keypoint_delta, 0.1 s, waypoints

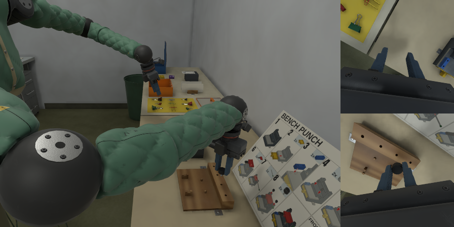R 188 462 602, 0 100 -1, 74 -1 -68, 24. L -59 385 1145, 31 94 14, 41 0 -91, 44. Base. Camera 1349, 1 41 91, 100 -3 0

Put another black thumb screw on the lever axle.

R489480553497500488501501510 L500500499501500501501500501 B500500500
